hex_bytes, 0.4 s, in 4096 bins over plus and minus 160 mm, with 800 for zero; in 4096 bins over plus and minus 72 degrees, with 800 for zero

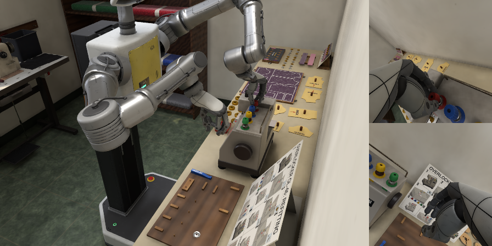R 76 603 866, 0 100 0, 90 0 -43, 24, tips 15 31 134, 26 71 136, 6 71 135, -11 43 71. L 263 625 1089, 0 100 1, -81 1 -58, 13, tips 16 -34 134, 25 -64 136, 7 -63 135, -12 -46 60. Base. Camera 894, -2 55 83, 100 4 0

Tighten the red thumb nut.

804801800800800800C508008008008008008008008008008008008007FA7FB8027F57FCD29FFF7F47FD7F2800800800800800800800800800800800800
